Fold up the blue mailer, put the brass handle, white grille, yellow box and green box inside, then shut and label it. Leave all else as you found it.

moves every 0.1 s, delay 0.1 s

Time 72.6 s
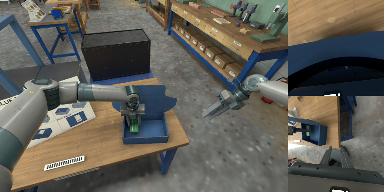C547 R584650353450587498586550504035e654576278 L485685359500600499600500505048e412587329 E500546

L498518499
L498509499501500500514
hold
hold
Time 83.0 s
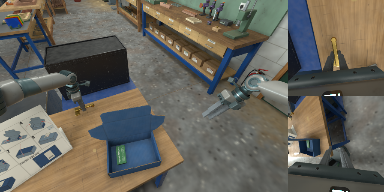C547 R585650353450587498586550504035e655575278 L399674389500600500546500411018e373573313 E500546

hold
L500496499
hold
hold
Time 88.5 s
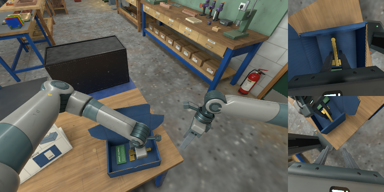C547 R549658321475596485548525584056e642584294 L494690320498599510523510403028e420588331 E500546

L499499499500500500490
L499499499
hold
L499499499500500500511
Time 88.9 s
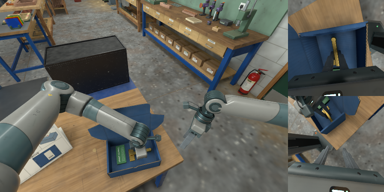C547 R549658321475596485548526584056e642584294 L494690320498599510523510403019e420588331 E500546

hold
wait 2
L500496499
L500482498
L500465497
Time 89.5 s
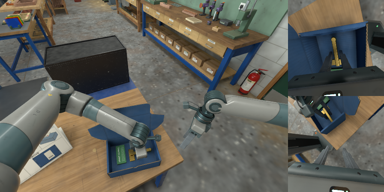C547 R549658321475596485548525584056e642584294 L494689320497599510523510403030e420587331 E500546

L500449493e497468509
L501441487e498463510
L502436483e500461510
L501434480499499500505e502459509
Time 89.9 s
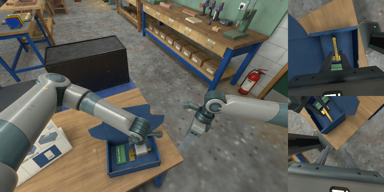C547 R549658321475596485548526584056e642584294 L494676319498599510523510403030e419580333 E500546

L499433479499498500500
L496432479499497500503
L492432481499495500500
L489432484499495500504
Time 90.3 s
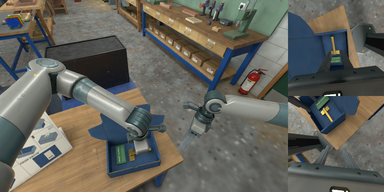C547 R549659321475596485548526584056e642584294 L495652312498600510525510404038e419563336 E500546

L484433488499494500500
L479433493499494500505
L474435498499493500500
L468437503499492500505
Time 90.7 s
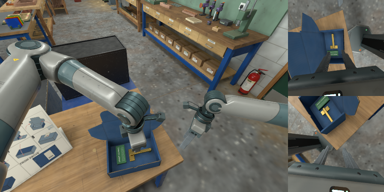C547 R549658321475596485548526584056e642584294 L490631309498600509531509405047e413548335 E500546

L462442509499492500500e450453478
L456448513499492500506
L450456518499492500500
L445464521499492500505
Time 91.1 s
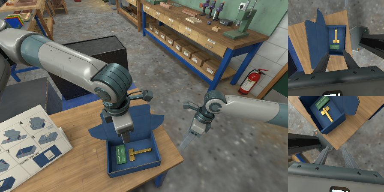C547 R549658321475596485548526584056e642584294 L478612312498600508539508408058e396534327 E500546

L441474524499491499500
L437484525499491499505
L435495523499491500500
L434504521499492500505
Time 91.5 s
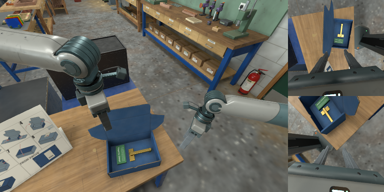C547 R549658321475596485548526584056e642584294 L459605320498600507548507412068e373534313 E500546

L435514517500492500500
L436522513500492500504e451521451
L438529507500492500500
L440535502500493501504
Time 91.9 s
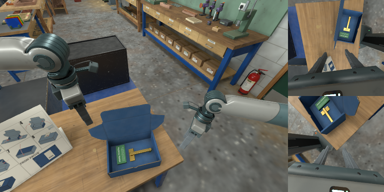C547 R549658321475596485548525584056e643584294 L441608325499600506555505416077e360539301 E500546

L444541496500493500500
L449542493500494500500
L464531492
L480517495500497501500
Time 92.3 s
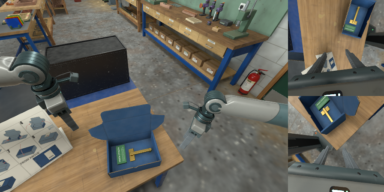C547 R550659321475596485548525584056e643584294 L421622325499600505562504421081e346549282 E500546

L493506497
hold
hold
hold
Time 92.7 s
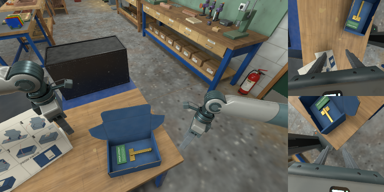C547 R550659321475596485548525584056e643584294 L418625325498600505563505423081e345550281 E500546

hold
B498505500
B494513500
B489522500
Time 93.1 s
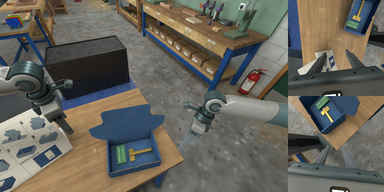C547 R549659321475596485548526584056e640584293 L418625324497600504563505423081e343550280 E500546

B485531501
B481539501
B478545501
B476551501
